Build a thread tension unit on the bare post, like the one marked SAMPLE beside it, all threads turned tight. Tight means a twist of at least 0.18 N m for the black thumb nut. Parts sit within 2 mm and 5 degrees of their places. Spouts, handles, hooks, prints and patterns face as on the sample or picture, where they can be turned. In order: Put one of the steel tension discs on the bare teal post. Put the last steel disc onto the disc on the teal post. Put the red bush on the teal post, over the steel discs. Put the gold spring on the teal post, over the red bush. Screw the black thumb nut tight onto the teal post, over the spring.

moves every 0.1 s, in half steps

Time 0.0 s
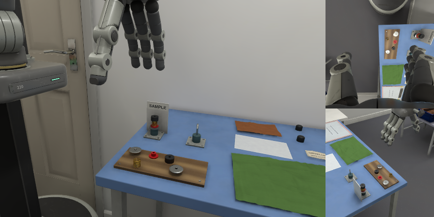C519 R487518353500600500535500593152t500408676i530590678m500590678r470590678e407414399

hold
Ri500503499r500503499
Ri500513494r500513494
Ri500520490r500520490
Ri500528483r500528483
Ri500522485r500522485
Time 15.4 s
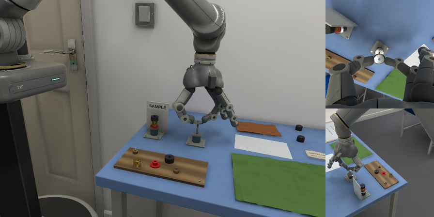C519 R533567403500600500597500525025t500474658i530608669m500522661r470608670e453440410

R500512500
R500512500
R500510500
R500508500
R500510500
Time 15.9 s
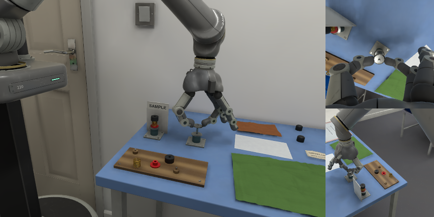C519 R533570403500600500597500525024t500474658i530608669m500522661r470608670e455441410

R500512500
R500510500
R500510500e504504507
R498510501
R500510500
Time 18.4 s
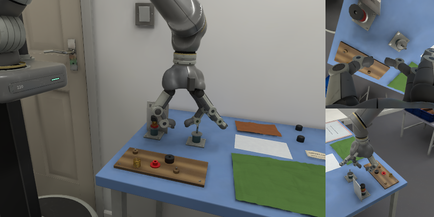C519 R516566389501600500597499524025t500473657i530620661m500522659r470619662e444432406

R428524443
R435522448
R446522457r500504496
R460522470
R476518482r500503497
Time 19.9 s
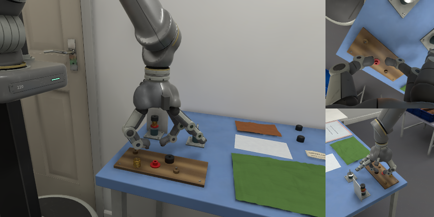C519 R501573375500600500591500541026t500474658i530625657m500524660r470625657e439430397

R501496481500454500500
R502496479500448500500
R502496479500446500500
R502496479500446500500
R503498481500446500500
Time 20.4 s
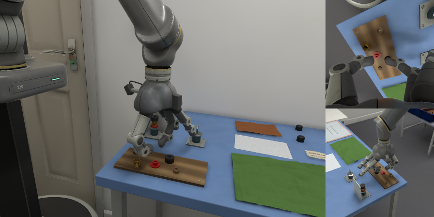C519 R502572369500600500560500580026t500474658i530625657m500524660r470625657e437430390

R501502483500450500500
R501506487500456500500
R500508494500464500500
R499506498500472500500
R499504498500484500500
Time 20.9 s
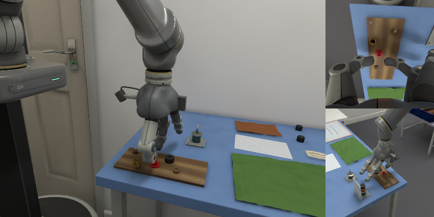C519 R502573367500600500528500596026t500474658i530625657m500524660r470625657e437432384

hold
R500500500500500500500
hold
hold
R500506500
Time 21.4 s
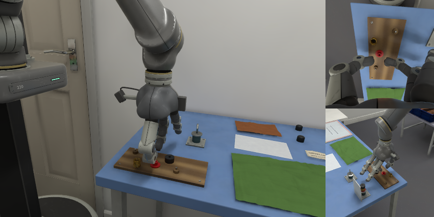C519 R502574367500600500527500596026t500474658i530625657m500524660r470625657e437432384

R500516500
R501524502
R501530502
R500528500
R500520500t500501500m500499500
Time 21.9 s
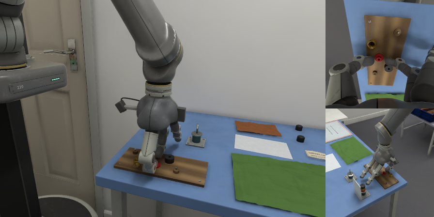C519 R502580367500600500528500596026t500474658i530625657m500524660r470625657e440435382

R500512500t500505500m500495500
R500506500
Rm500495500
Rt500503500m500495500
Rt500499500i500499500m500498499
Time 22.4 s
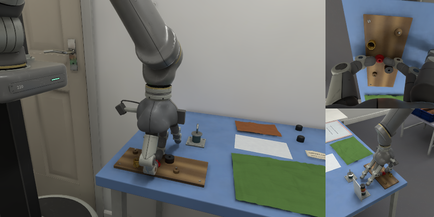C519 R502581367500600500527500596018t500478658i530625657m500519661r470625657e441436382

Rt500501499i500497503m500496498r500496503
Rt500503497i500493506m500493496r500493506
R500492500i500493506r500493506
R500476500t500505498i500492506m500492497r500492506
R503452503i500492506r500492506e478476519
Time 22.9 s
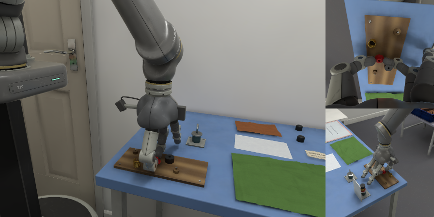C519 R502578367500600500528500596018t500477658i530616664m500518660r470616664e440435383

R509432510500502500500i500492506r500492506
R525426528500504500500i500492505r500492505
R543432548500504500500i500492505r500492505
R560454564500504500500i500492505r500492505
R568480579501504502500i500492505r500492505
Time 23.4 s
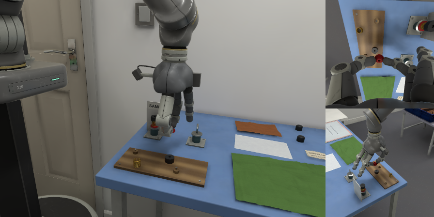C519 R513562379500600500531500595018t500477658i530604672m500518660r470604672e436429391

R573496581501504502500r500492504
R573504581500504500500
R567506577499504498500
R558506567499504498500r500497501
R543508548
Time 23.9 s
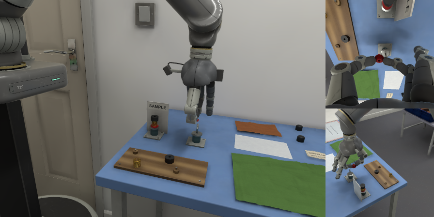C519 R531563400500600499535501594018t500477658i530599675m500518660r470596676e448437400

R527512530502502499500
R515510515502502499500
R505504505
hold
R498500501
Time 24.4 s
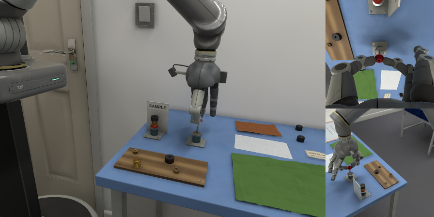C519 R533564403500600500535500594018t500477658i530599675m500518660r470595676e452440401

hold
R500504500
R500506500
R500510500
R500510500
R500510500
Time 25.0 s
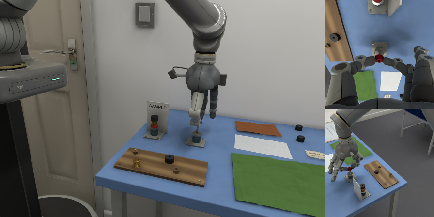C519 R533566403500600500535500594018t500477658i530599675m500518660r470595676e452440401

R500510500
R498510501
R500510500
R500510500
R500510500
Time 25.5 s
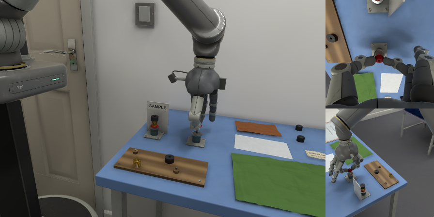C519 R533569403500600500535500594018t500477658i530599675m500518660r470595676e454442401

R500510500
R500510500
R500510500
R500510500
R500510500
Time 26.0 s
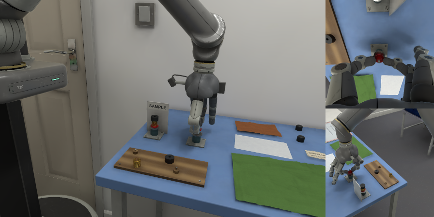C519 R533572403500600500535500594018t500477658i530599675m500518660r470595676e455443401

R500510500
R500510500
R500510500
R500508500t500502499m500497499
Rt500499500m500501500
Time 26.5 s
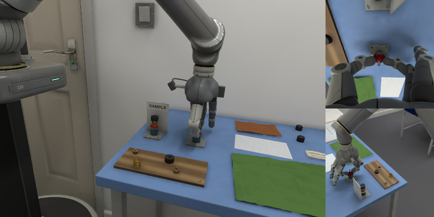C519 R533575403500600500535500594018t500477658i530599675m500518660r470595676e456444401

Rt500498500m500502500
Rt500497500m500503500
Rt500497500i500507496m500505500r500509496
Ri500514491r500517491
Rt500501500i500514491m500501500r500517490
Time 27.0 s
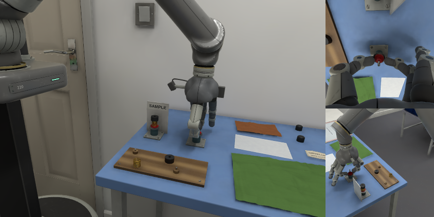C519 R533575403500600500535500594025t500474658i530605672m500523660r470603673e456444401

R499492498t500499500i500514490m500502500r500516489
R498478499i500513490m500501500r500514489
R493460496500502500500i500510492r500511491
R486444487
R467450470500504500500i500503497r500504497
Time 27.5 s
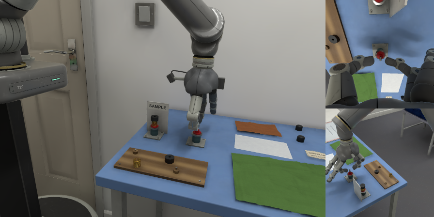C519 R532567401500600500536500593027t500474658i530623658m500524660r470622658e452440400

R442474450
R428496437500502500500
R425508434501504502500
R425514434501504502500
R425518434500504500500
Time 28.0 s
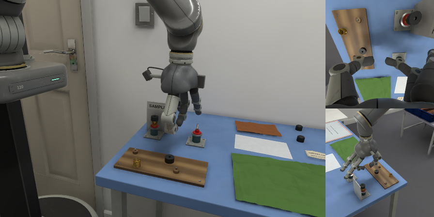C519 R513565385500600500539500592027t500474658i530624657m500524660r470625657e440431394

R423518434500504500500
R423516434501504502500
R431516440499504502500
R442518450
R459518464500502500500
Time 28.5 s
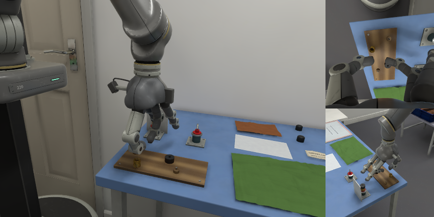C519 R494570368500600500542500591027t500474658i530624657m500524660r470625657e431427387

R475518478500504500500
R488512489
R495506497
hold
hold
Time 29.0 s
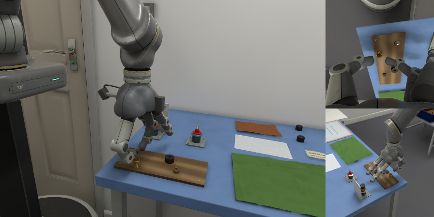C519 R491573365500600500544500590027t500474658i530624657m500524660r470625657e431427385

hold
R500510500
R500520500
R500528500e520512498
R500530500
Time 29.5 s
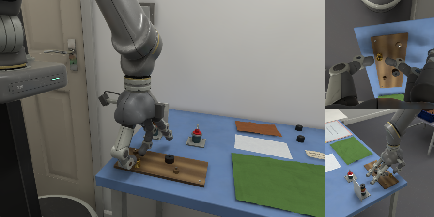C519 R491578365500600500544500590027t500474658i530624657m500524660r470625657e433429385

R500526500
R500518500t500504500m500495500
R500508500t500510500
R500504500t500510500m500495500
R500502500t500504500m500495500
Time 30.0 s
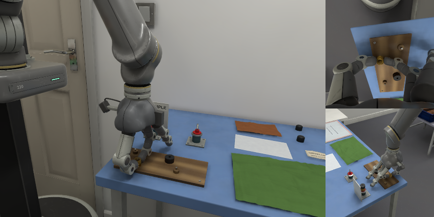C519 R491581365500600500544500590015t500481658i530624657m500520661r470625657e436431384

Rt500497499m500498499
Rt500498499i500498502m500495498r500498502
Rt500501498i500493506m500493496r500493506
R500498500t500503498i500493506r500493506
R500484500i500492506r500492506
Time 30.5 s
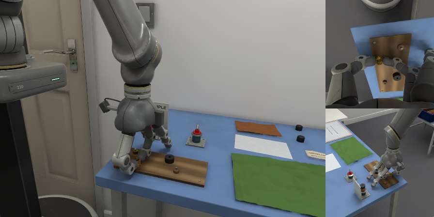C519 R491581365500600500544500590014t500479657i530619662m500517659r470619662e436431384

R501468502t500505498i500492506m500494497r500492506
R509450510500502500500i500492506m500494498r500492506
R522438521i500492505r500492505
R546442539500502500500i500492505r500492505
R566456556501504502500i500492505m500493497r500492505
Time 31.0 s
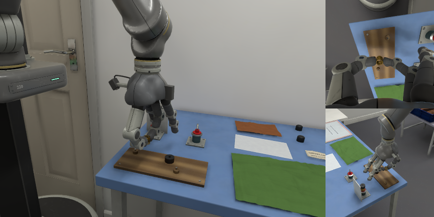C519 R498567372501600500545500589014t500480657i530607670m500517660r470607670e431426389

R577470566501504502500i500492505r500492505
R580476569500504500500i500492504r500492504
R579476567
R578476569500504500500i500496502
R578478569i500496502r500496501
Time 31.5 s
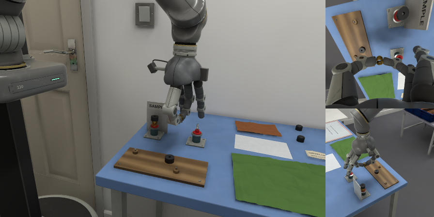C519 R519560391499600500549500587014t500480657i530597675m500517660r470597675e440430397

R575482566502502499500
R565500554501504498500
R552520544
R530530527500502500500
R511528509
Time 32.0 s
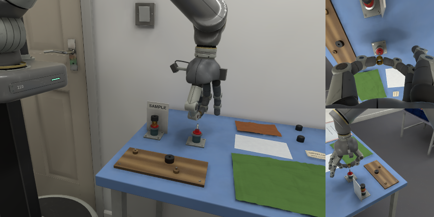C519 R533563403499600500551501586014t500480657i530595677m500517660r470594676e451438403

R500516500
hold
R500500500
hold
hold
R499504498
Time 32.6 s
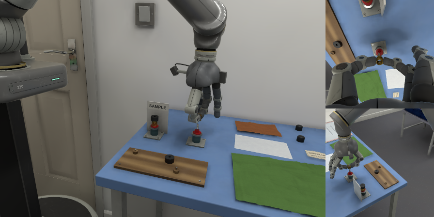C519 R533564403500600500551500586014t500480657i530595677m500517660r470594676e452439402

R499510498
R499512498
R500510500
R500510500
R500510500
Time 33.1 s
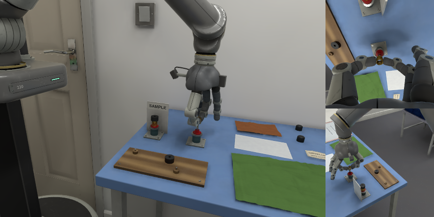C519 R533567403500600500551500586014t500480657i530595677m500517660r470594676e453440402

R500510500
R500510500
R500510500
R500510500
R500512500
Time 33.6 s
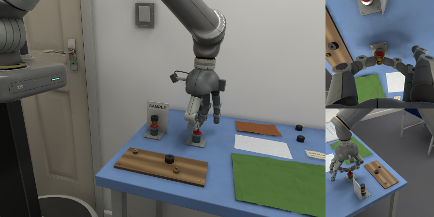C519 R533570403500600500551500586014t500480657i530595677m500517660r470594676e454442402

R500512500
R500510500
R498510501
R498510501
R500510500t500503499m500494497
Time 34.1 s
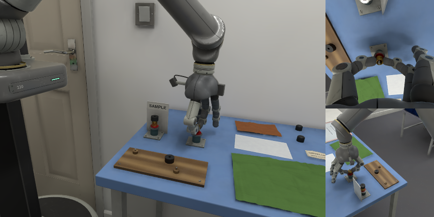C519 R533573403500600500551500586014t500480657i530595677m500517660r470594676e455443402

Rt500501500m500498499
R499502498t500499500m500501500
Rt500498500m500502500
Rt500496500m500503500
R500500500t500495500m500504500
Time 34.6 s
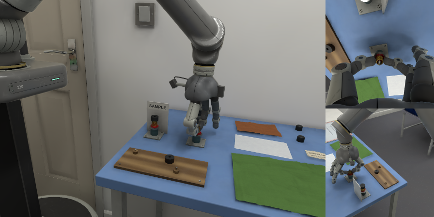C519 R533574402500600500551500586018t500478657i530595677m500519660r470594676e456444402

Ri500504498m500504500r500504498
Rt500498500i500516491r500515493
R500496500t500497500i500519489m500504500r500522488
R500484500t500496501i500519488m500504500r500519488
R497466497i500515490r500515489
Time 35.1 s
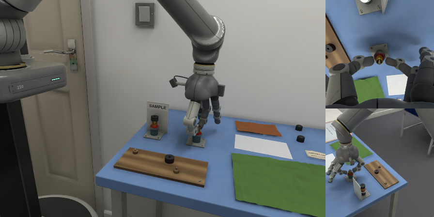C519 R533573403500600500551500586029t500473657i530613666m500525660r470614666e455443402

R489450482i500511491m500502500r500510492
R473446464i500507494
R456470440t500499500r500503497
R442498421i500502498r500502498
R438514412
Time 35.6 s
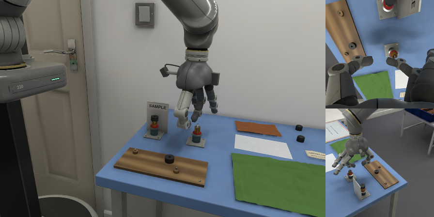C519 R524564390500600500551500586033t500471658i530624657m500527660r470624658e446435397

R438520414
R446528428
R460534447
R477534469
R490528486
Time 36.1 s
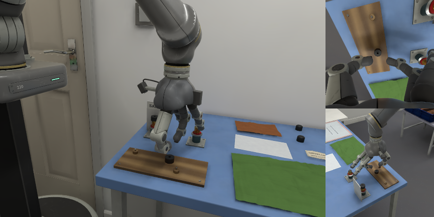C519 R512571373500600501551500586033t500471658i530624657m500527660r470624657e442434388

R496516495
hold
hold
R500500500
R500510500
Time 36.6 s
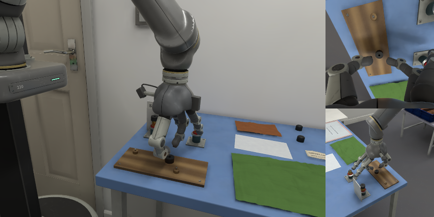C519 R511574372500600500551500586033t500471658i530624657m500527660r470624657e443435387

R500520500
R500528500
R500528500e515514502
R500524500
R500518500t500504500m500496500
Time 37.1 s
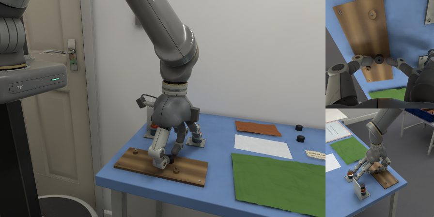C519 R511581372500600500551500586033t500471658i530624657m500527660r470624657e446438387

R500510500t500505500m500495500
R500504500t500505500m500495500
Rt500504500m500495500
Rm500495500
Rt500498500m500499500
Rt500500499i500497503m500497498r500497503
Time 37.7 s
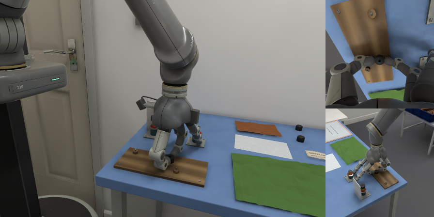C519 R511582372500600500551500586023t500475658i530624657m500521660r470624657e447439387

Rt500502498i500494505m500494497r500493506
R499492498t500503498i500493506m500494497r500493506
R499478496t500505498i500492506m500493497r500492506
R500462494i500492506r500492506
R500452492t500503499i500492506m500496499r500492506
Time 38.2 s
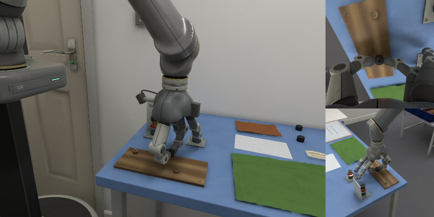C519 R511576371500600500551500586021t500476657i530614665m500520659r470613666e445437387

R502440493500494500500t500501500i500492505m500498500r500492505
R508430498500486500500i500492505r500493504
R519434517500478500500t500502500m500496499
R532450541500472500500t500502499i500496502m500495498r500496502
R542472561501468502500t500503499i500496502r500496503
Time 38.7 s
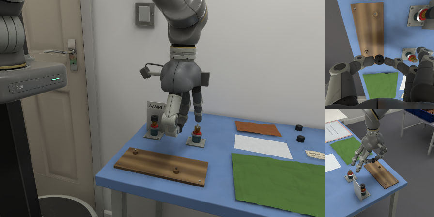C519 R516560376500600500534500594021t500475658i530604671m500520660r470605671e438431390

R546490568501466502500i500494503m500494497r500494504
R545500570500464500500t500504499i500494503m500493497r500493504
R544502569499464498500t500504498i500494503r500496502
R542502567500464500500m500493497r500497501
R541506563500464500500t500505498i500497502m500492497r500497501
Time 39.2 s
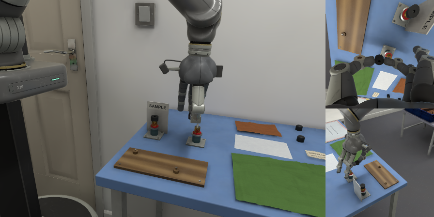C519 R529560395500600500499500600021t500476657i530597675m500520660r470598675e446435394

R533514551500468500500r500497501
R523518537501470498500
R512520521501474498500
R507516509499482498500i500499500m500493497
R503510503500490500500m500492496
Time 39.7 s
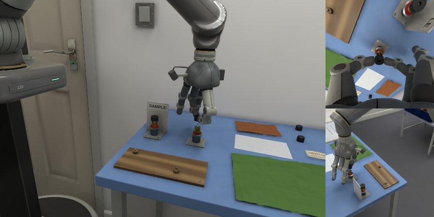C519 R533564403500600500476500597020t500476657i530595676m500520660r470595676e451440396

Rt500503499m500494497
Rt500502499i500504498m500496498r500503499
Ri500508497r500507497
Ri500509496r500508496
R500504500i500507496r500507496
